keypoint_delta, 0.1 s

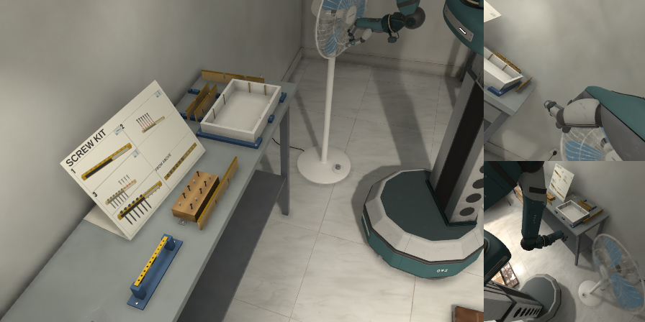R 355 812 1443, -43 88 22, -73 -48 48, 0, tips 59 54 111, 20 41 116, 5 43 114. Base. Camera 1837, -6 70 71, 100 8 0

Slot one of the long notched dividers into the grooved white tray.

R498501500500500500500500500t500500501i500500499m500500500 B527500500
